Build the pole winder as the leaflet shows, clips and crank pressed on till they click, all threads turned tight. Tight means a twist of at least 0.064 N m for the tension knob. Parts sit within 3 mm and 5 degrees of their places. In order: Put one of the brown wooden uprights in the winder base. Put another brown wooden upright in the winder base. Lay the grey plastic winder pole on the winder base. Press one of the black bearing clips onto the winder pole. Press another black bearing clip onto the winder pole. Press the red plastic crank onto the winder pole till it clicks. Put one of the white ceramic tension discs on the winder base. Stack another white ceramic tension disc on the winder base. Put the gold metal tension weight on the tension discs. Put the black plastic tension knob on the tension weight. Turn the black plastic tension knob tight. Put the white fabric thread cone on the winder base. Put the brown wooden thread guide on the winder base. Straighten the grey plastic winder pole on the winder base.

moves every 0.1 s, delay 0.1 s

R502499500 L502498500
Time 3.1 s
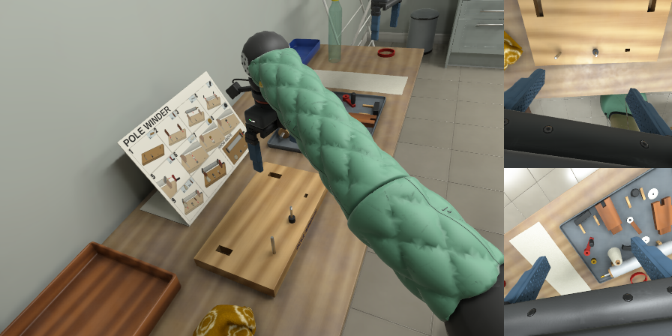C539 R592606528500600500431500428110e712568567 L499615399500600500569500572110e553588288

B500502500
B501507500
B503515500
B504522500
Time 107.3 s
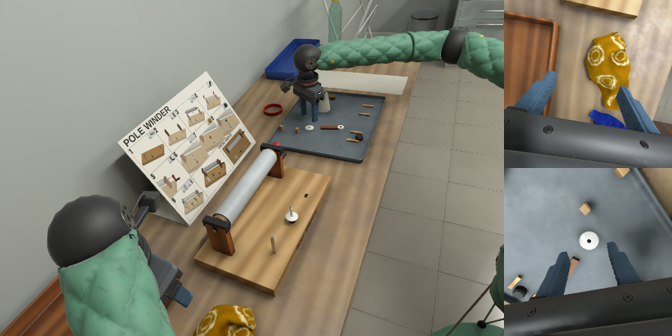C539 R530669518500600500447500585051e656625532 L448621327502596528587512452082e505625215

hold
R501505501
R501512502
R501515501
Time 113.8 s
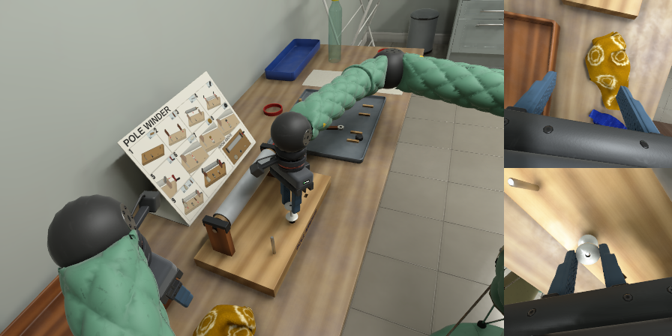C539 R503661404493600495448501585031e592622499 L448621327502596528587512452082e504625216

R502503500
R501504500501500499500
R501503500501500498500
R501502500503500496500
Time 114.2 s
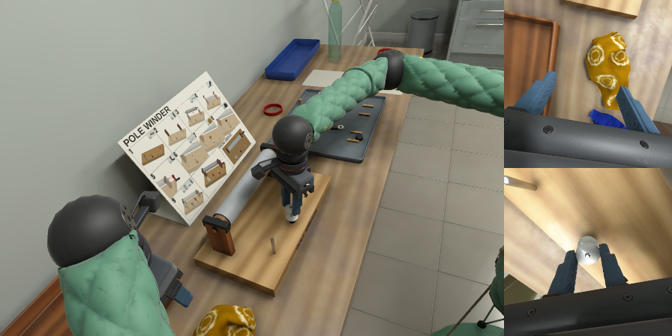C539 R503663404493600496447500585031e591623499 L448621327502596528587512452082e504625216

R502502500504500495500
R502503500503500495500
R501503500
R501503500501500499500
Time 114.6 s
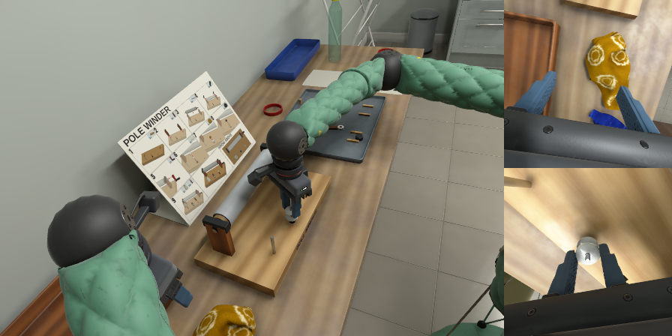C539 R503665404500600499448500585031e589622497 L448621327502596528587512452082e504625216

R502503500
R502504500
R501504500
R501503500
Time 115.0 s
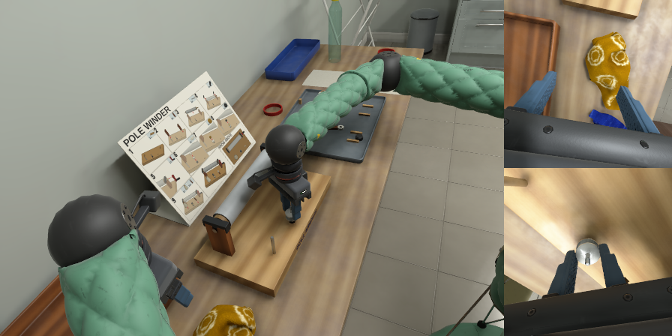C539 R504667404500600500448500585031e589622496 L448621327502596528587512452082e504625216

R501502500
R502502500
R502501500
R501500500
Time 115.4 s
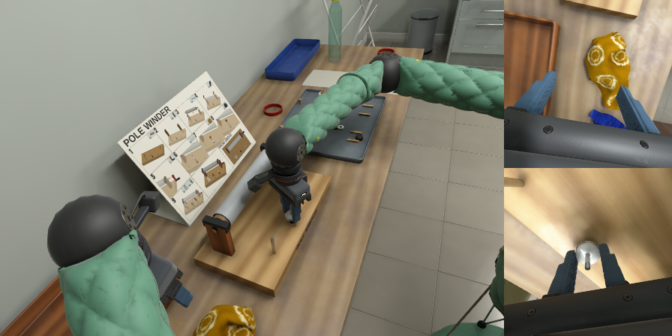C539 R504669404500600500447500585031e589623497 L448621327502596528587512452082e504625216

R501500500
hold
hold
R501500500500500500529
R501499500
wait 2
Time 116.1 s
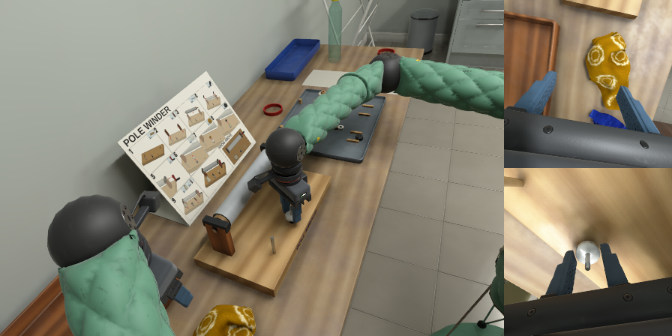C539 R503669404500600500447500585056e589623496 L448621327502596528587512452082e504625216

hold
hold
hold
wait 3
R502491500
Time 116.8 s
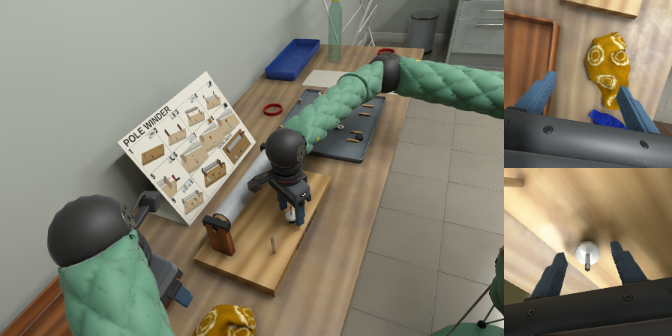C539 R503669404500600500447500585060e589623496 L448621327502596528587512452082e504625216

R502482500
R502470502
R503462505
R507466519
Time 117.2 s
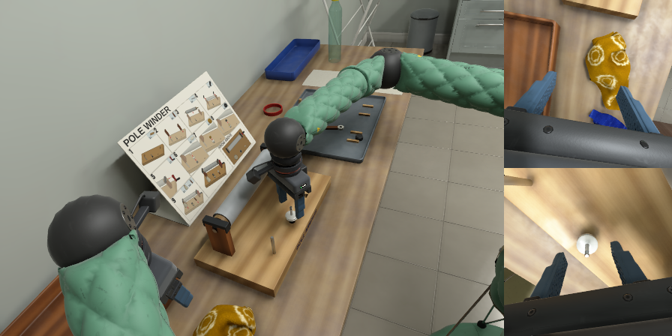C539 R504658405500600500447500585060e589617497 L448621327502596528587512452082e504625216

R513478535500500500497
R517487549
R520493556
R520496557
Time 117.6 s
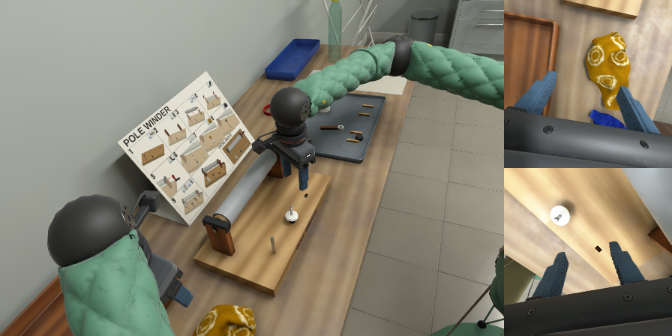C539 R510652423500600500448500585057e603615508 L448620327502596528587512452082e504625216

R520496556500500500500
R520495556
R520495557500500500496
R520495559
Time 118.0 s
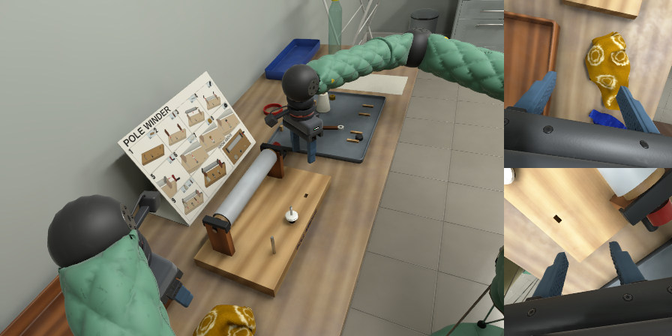C539 R519650448500600500448500585053e621616520 L448621327502596528587512453082e504625215

R520496557
R520497557
R520498557501500500497
R520499558
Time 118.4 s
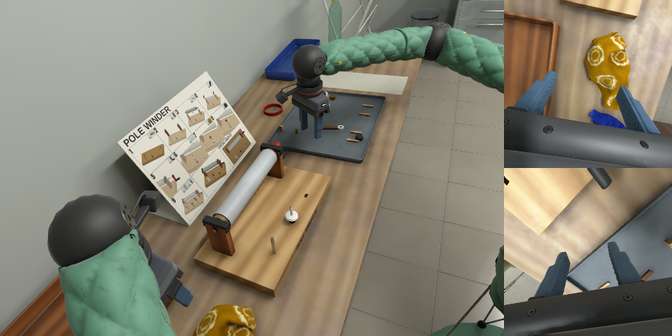C539 R527649472500600500447500585050e639617528 L448620327502596528587512452082e504625215

R520499558e534500511
R520500556
R520501556500500500500
R520504557
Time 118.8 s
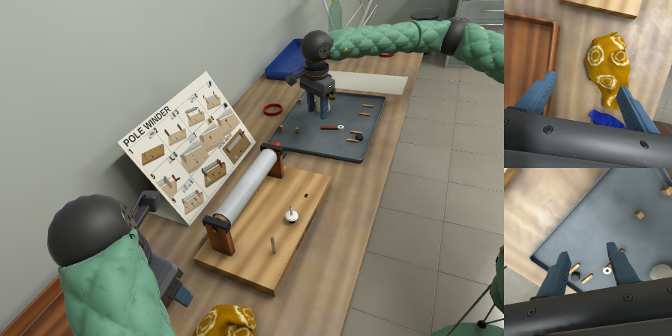C539 R536650497500600500447500585050e655617532 L448620327502596528587512452082e505625215

R520505558500500500497
R520506556
R521506558
R520506558
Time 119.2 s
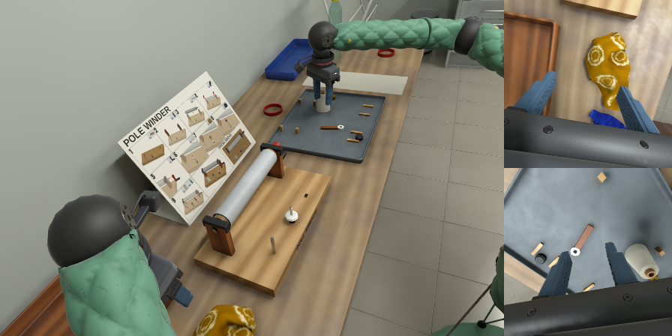C539 R544653522500600499447501585047e669620534 L448621327502596528587512452082e505625215

R519506556e516502502
R520506556e514500502
R520505556
R520506557501500500497
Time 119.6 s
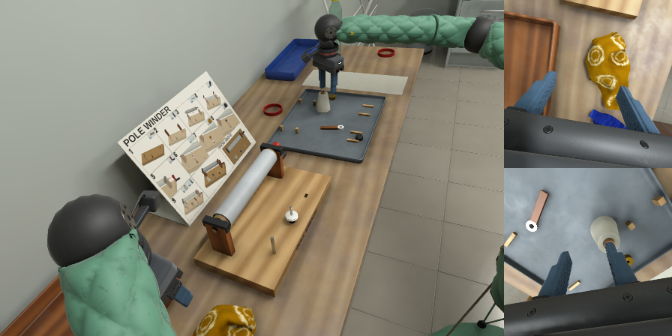C539 R553656546500600499447501585047e678620535 L448621327502596528587512452082e505625215

R519508554
R517517546
R512525532
R506525517
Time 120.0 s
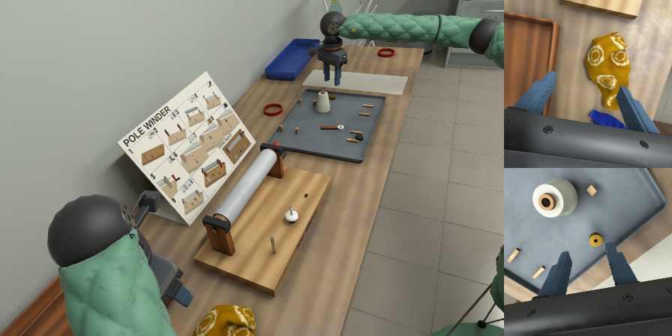C539 R559664566500600499447501585043e682623535 L448620327502596528587512452082e505625215

R503517506
R502509501
hold
hold
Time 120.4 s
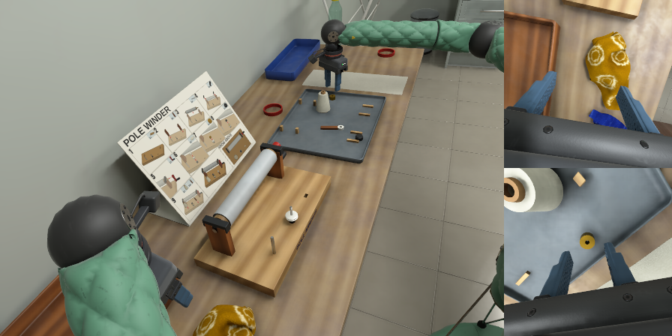C539 R560669567500600500447500585044e682625535 L448621327502596528587512452082e505625215

hold
R501499500
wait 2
R501505499
R501512499
R502515499
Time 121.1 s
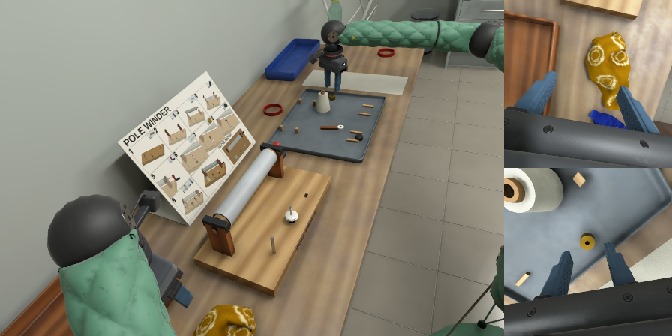C539 R560670567500600500447500585044e682625535 L448621327502596528587512452082e505625215

R502514500
R501514500
R501513500
R501510500
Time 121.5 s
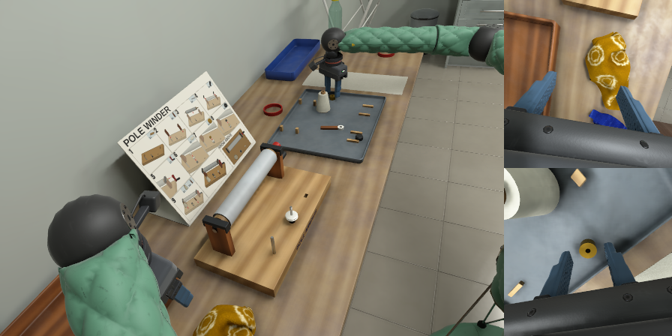C539 R560676567500600500447500585044e682628535 L448620327502596528587512452082e505625215

R502507500
hold
R501500500
R501499500500500500460
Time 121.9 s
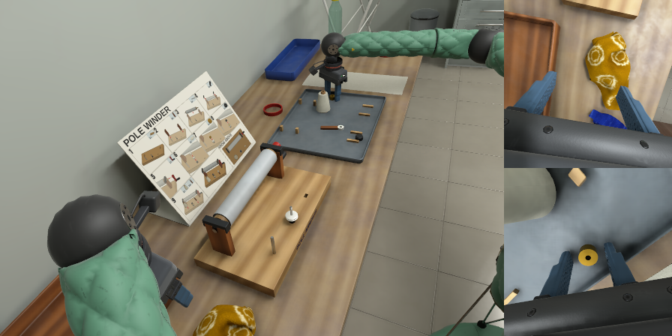C539 R560680567500600500447500585044e682630535 L448621327502596528587512452082e505625215

R501499500500500500460
R501499500500500500460
R501499500500500500473
hold
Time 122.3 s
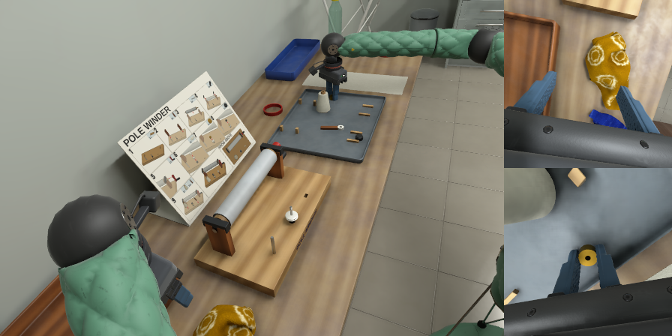C539 R560680567500600500447500585021e682630535 L448621327502596528587512452082e505625215

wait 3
R502491500
R502483498
R503477490
R504476480e501492500
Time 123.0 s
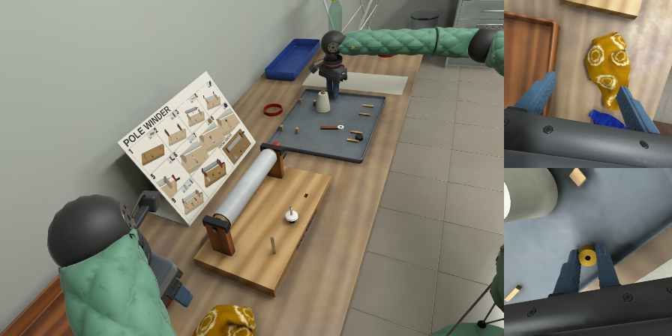C539 R560676566500600500447500585021e683628535 L448621327502596528587512452082e505625215

R506481465e506494500
R507488452499500500500e508498500
R508493443e508502500
R508491440e504501500
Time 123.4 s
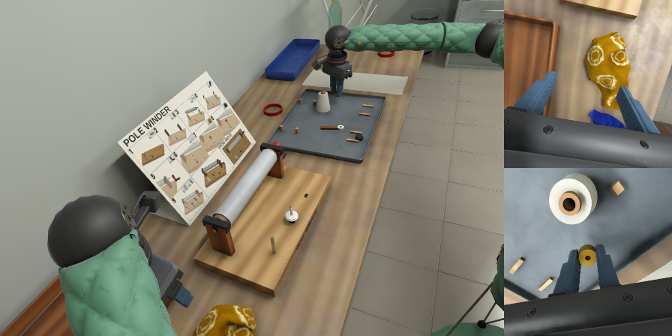C539 R562669550500600500447500585021e688626535 L448621327502596528587512452082e505625215

R506491439e499500500
R504491440e494500500
R500491438e487500500
R496491439e480500500
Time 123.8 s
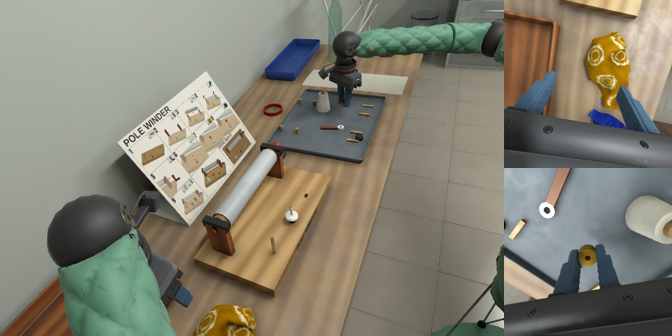C539 R563666524500600500447500585021e688625535 L448620327502596528587512452082e505625215

R490492440e472500500
R486492441e465500499
R481491443e459498498 Le496497503
R478491444e453497496
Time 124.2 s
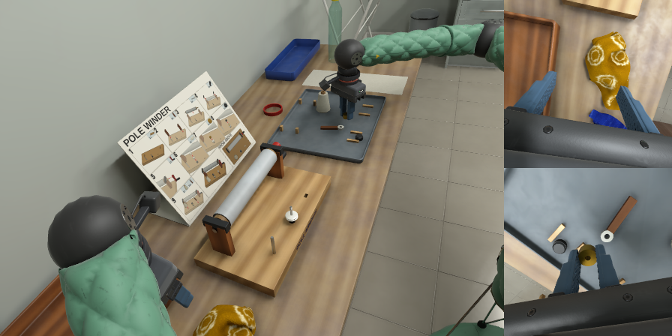C539 R558663499500600500447500585021e676623535 L448620327502596528587512452082e505624215

R475492445e449498494
R473489447
R472491446
R471491447
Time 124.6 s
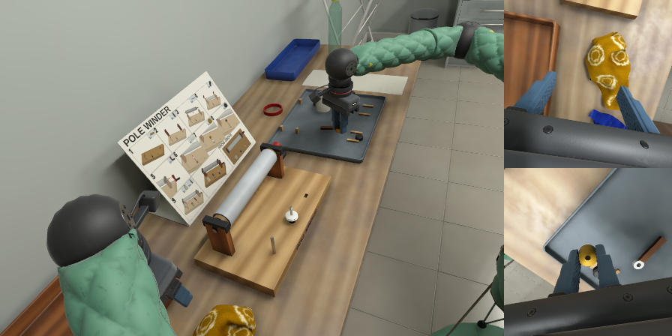C539 R546660476501600500447500585021e654622532 L448621327502596528587512452082e505624215

R471491448
R471491448
R472491448
R472491448e446493476 Le497497502
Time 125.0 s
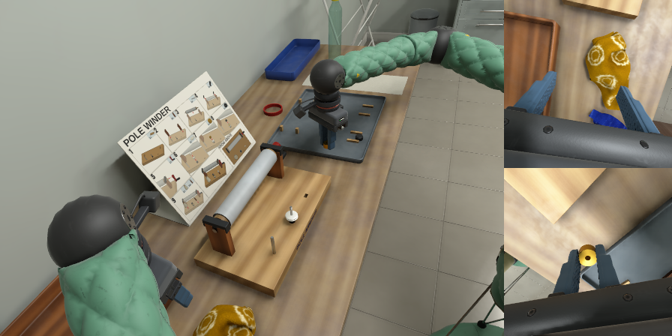C539 R533657453501600500447501585021e631620525 L448621327502596528587512452082e505624215

R472491448
R472491448
R472491448
R471491448
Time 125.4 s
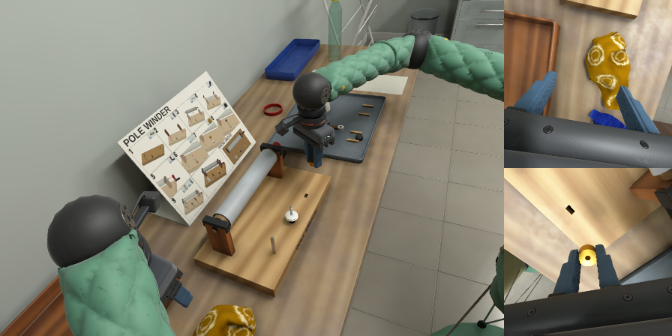C539 R519653431501600500447501585021e609616513 L448621327502596528587512452082e505624215

R472491450
R475492453
R479499459
R485508471
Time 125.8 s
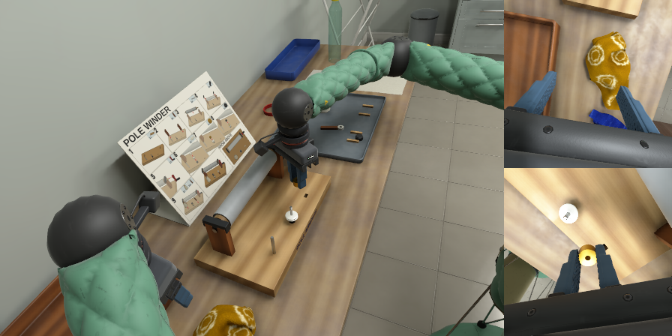C539 R507651409501600500447501585021e591614499 L448621327502596528587512452082e505624215

R492514485
R498514495
R501509499
hold
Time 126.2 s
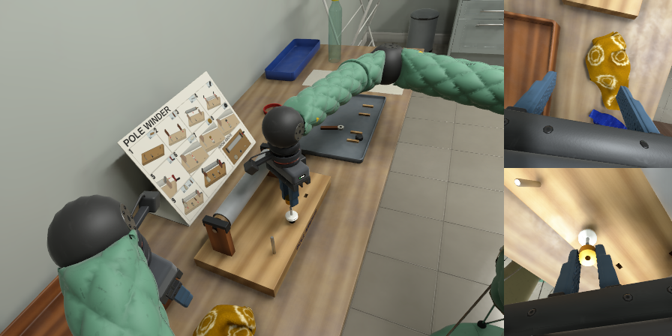C539 R503657404500600500447501585021e588617496 L448621327502596528587512452082e505624215

hold
hold
hold
R501498500
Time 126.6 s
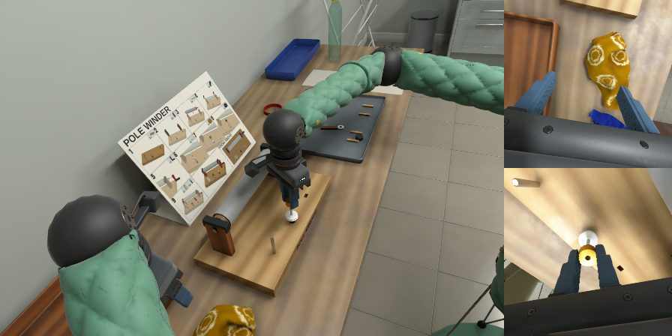C539 R503657403500600500447501585021e588617496 L448621327502596528587512453082e505624215

R501499500
R502501500500500501500
R502503500499500502500
R501503500499500502500
R501503500499500502500
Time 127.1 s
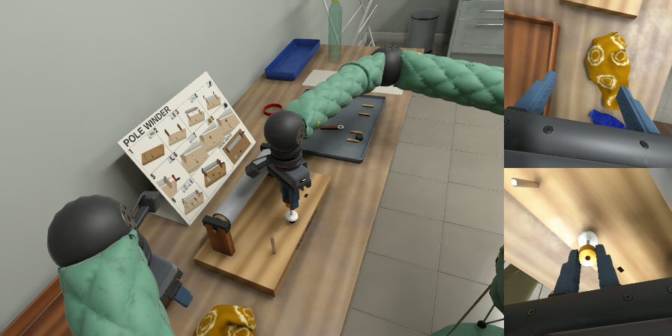C539 R503658404499600499447500585021e589618497 L448621327502596528587512452082e505624215

R501504500499500502500
R502504500498500502500
R502504500499500502500
R501504500499500502500
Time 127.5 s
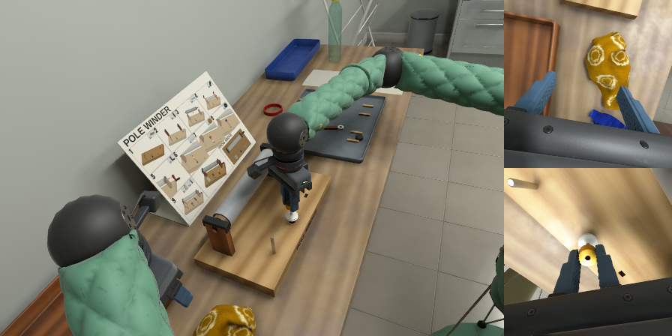C539 R503660403496600497447500585021e590621498 L448621327502596528587512452082e505624215

R501504500
R501504500500500499500
R502503500502500498500
R502503500503500497500
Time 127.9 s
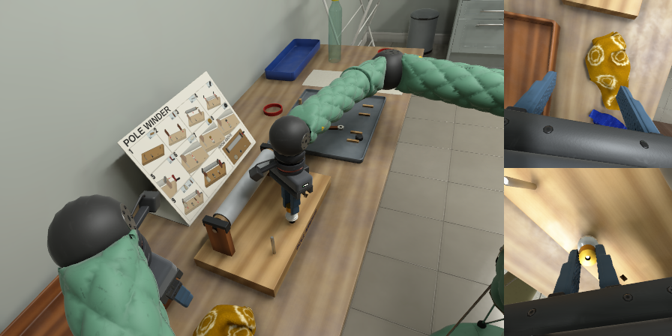C539 R503663403496600497447501585021e590621498 L448621327502596528587512452082e505624215

R501503500502500497500
R501503500501500497500
R502503500
R502503500
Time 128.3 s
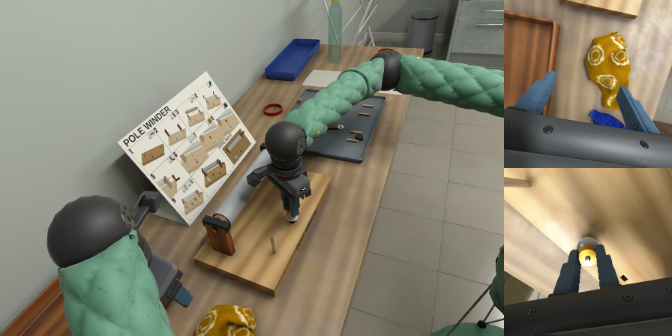C539 R503665403501600500447501585021e589621496 L448621327502596528587512452082e505624215

R501503500
R501503500
R501502500
R502501500
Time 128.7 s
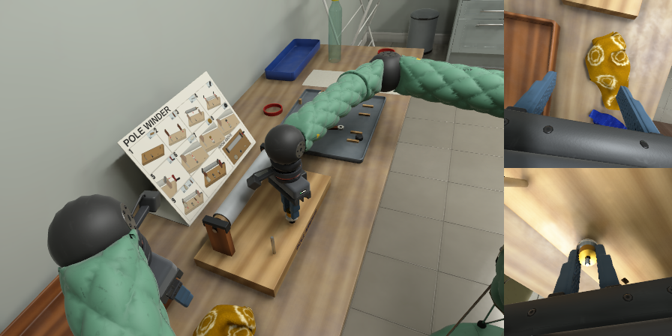C539 R503667404500600500447501585021e589622496 L448621327502596528587512452082e505624215

hold
hold
hold
R501500500500500500531
R501499500
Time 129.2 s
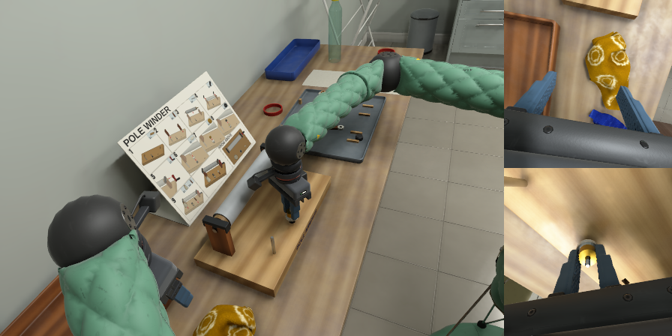C539 R503667404500600500447500585021e589622496 L448621327502596528587512452082e505624215

hold
hold
hold
hold
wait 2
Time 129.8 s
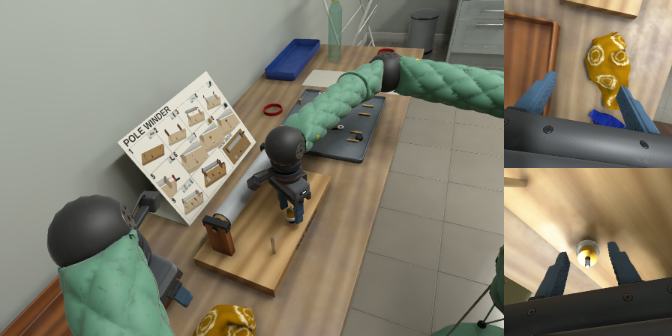C539 R503667404500600500447500585052e589623496 L448620327502596528587512452082e505624215

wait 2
R502491500
R502482501
R504471504
R508466510500499500497
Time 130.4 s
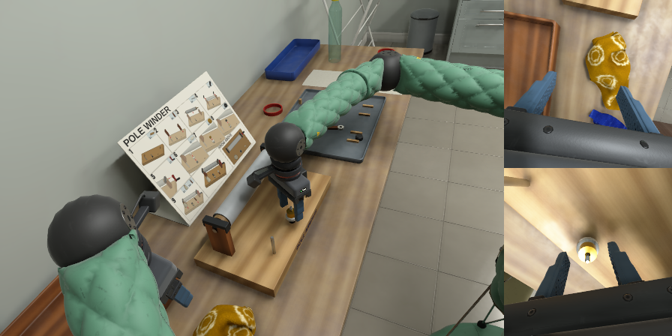C539 R504663404500600500447501585052e589619497 L448621327502596528587512452082e505624215

R518475523500496500500
R527488537500494500500
R533496546500493500497
R536501549500492500494
